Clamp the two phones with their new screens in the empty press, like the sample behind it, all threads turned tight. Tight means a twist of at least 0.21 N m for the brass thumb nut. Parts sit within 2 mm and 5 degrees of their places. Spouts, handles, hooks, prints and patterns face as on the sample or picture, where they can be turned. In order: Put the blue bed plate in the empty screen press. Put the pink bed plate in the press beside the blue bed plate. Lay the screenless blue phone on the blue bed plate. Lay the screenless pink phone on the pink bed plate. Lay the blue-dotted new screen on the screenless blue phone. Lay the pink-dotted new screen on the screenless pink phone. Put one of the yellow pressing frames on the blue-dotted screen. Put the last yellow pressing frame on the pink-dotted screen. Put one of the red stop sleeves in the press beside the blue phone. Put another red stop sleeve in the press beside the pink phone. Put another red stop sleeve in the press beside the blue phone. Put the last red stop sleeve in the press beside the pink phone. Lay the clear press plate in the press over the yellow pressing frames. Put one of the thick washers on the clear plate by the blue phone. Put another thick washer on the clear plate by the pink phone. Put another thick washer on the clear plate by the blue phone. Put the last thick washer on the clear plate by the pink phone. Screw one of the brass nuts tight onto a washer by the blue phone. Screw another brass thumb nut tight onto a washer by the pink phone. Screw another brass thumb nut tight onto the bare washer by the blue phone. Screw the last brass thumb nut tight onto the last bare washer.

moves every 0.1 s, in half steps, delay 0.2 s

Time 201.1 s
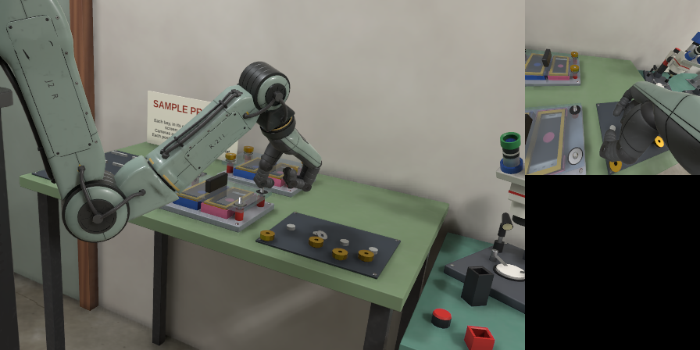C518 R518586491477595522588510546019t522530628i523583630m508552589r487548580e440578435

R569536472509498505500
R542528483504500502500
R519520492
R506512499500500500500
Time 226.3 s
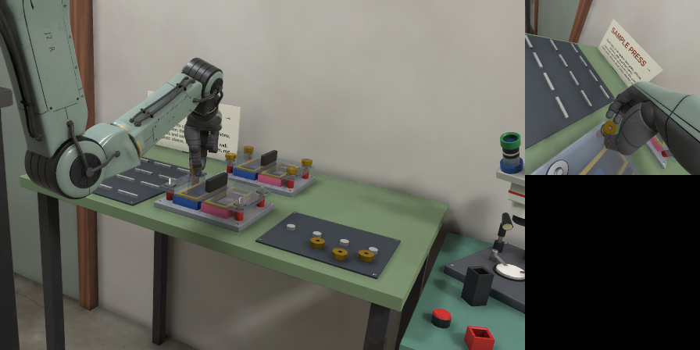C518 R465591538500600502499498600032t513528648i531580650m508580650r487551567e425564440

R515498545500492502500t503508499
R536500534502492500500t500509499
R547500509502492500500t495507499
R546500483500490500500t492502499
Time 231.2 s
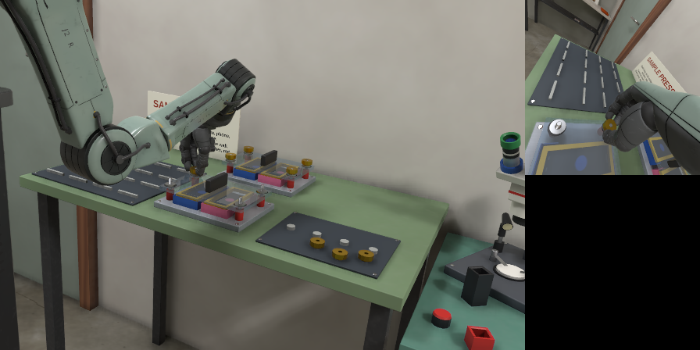C518 R466591537499600501446498584019t519537648i531576649m507575649r487548576e435560450

Rr500500497
Rt503527491i498488496m499488495r500501497
R500500500500506500500r500501497
R500500500500534500500r500501497
R498500502500564500500r500501497
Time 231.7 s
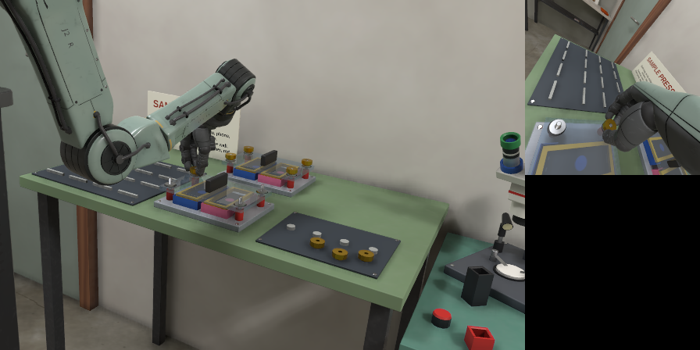C518 R466591537499600501447498585019t519537648i531575649m508575649r487549572e435561450

R498500502500576498500
R500498502500574498500
R500500502502570500500t506527490r500502499
R502498502502562500500
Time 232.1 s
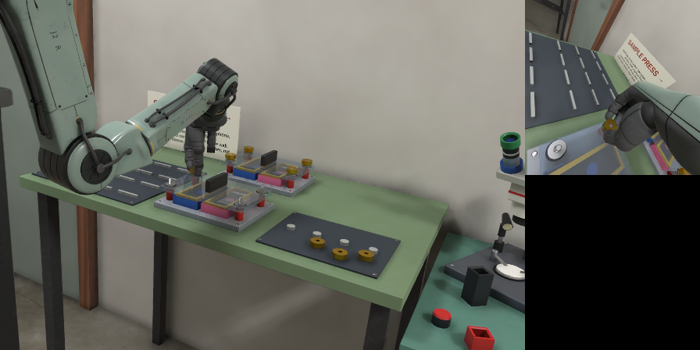C518 R466591537500600501490499600018t517537648i532575649m507575649r487550568e425564440

R502498502502538498500
Rt510527491
hold
hold
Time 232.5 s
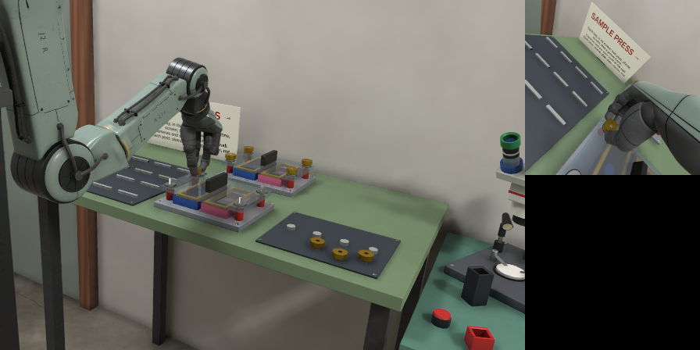C518 R465591537500600502526498597018t515537648i532574649m507575649r487552568e421565436

R502498502498528500500
R502498502498556500500t511527490i497489496
R500500500500564500500
R500498500502548498500
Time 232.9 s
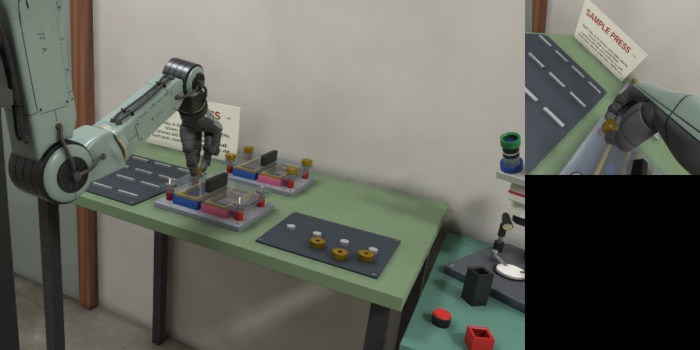C518 R466591537500600501535499594018t514537648i532574649m507575649r487552568e421565436

R500498500500522498500t513527490
hold
R502498502t515527490i497488496m500487494
hold
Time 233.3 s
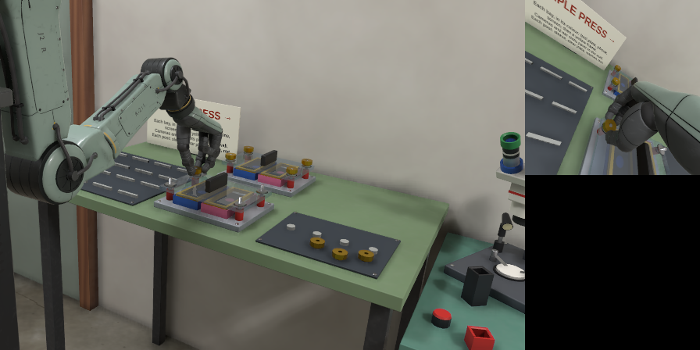C518 R466591537501600502563498578018t513538648i531574649m507575649r487552568e419565435

R500498502500518500500
R500500502500546500500t516527490
R498498502500562500500
R498498504500556500500t517527490i497487495m499491496
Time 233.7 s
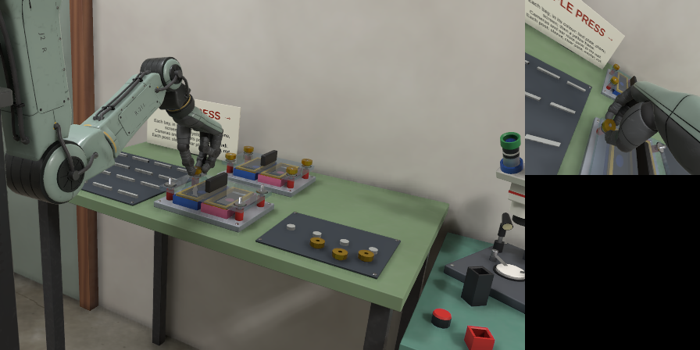C518 R466591536501600501567498574018t514538648i531575649m508574649r487552568e419565435

R498498504498532500500
hold
Rt519528490i497485495m500492497
R500498504500502500500
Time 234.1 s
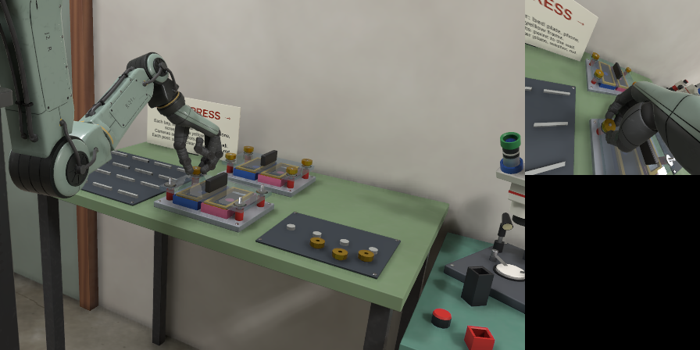C518 R466591536502600501589498546017t513538647i531576649m507572648r487552568e419564440

Rt520528490
hold
R500498504500514500500
R500498504500546500500
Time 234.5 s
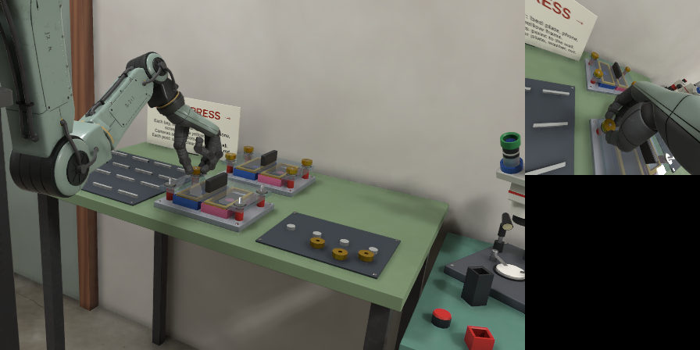C518 R466591536502600501589498546017t513538647i532575649m507572648r487552568e419564440

R500498504498562500500
R500498504498540500500
hold
hold
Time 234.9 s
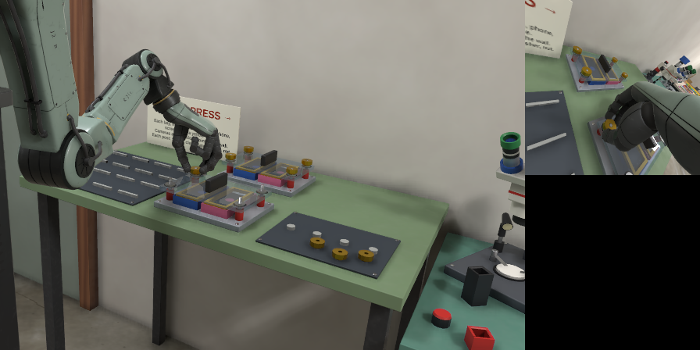C518 R465591537502600500598498518018t521537648i532575649m507574649r487552568e419563446

Rt512525491i497487496
R502500500t506512497i498494498m500495498
Rt499500500i500500499m500500501
Rt500499500i500501500m500501500
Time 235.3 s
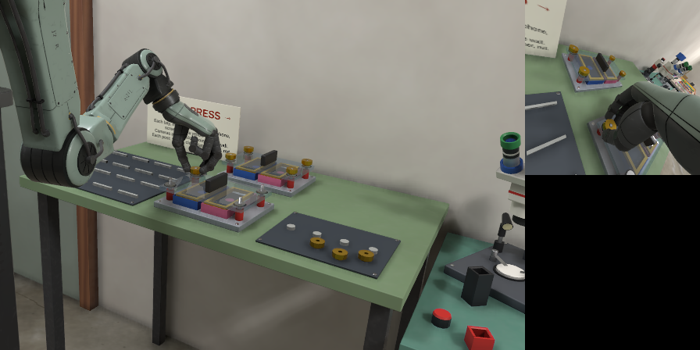C518 R465591537502600500599498516019t521537648i532575649m507574649r487552568e419563448

Ri500501500m500501500
Rt501500499i500501500m500502499
Rt501500500i500502500m500502500
Rt501495499i500506500m500506500r500499502
Rt501495500i499506501r500498506
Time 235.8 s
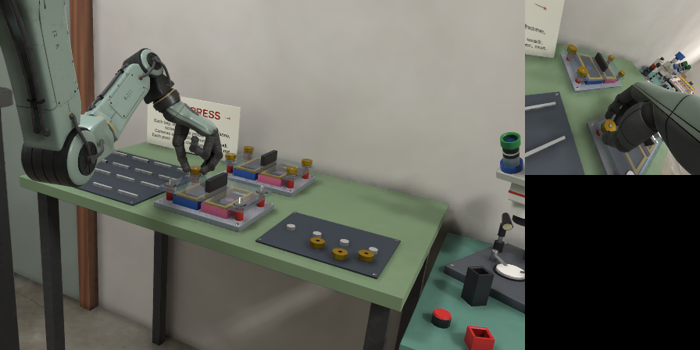C518 R466591537502600500599498515024t519533648i532577649m507576649r487552568e420563448

Rm501505501r500497508
Rt500499501i499501501r500498508
R500486500r500499506
R500468500t499501500
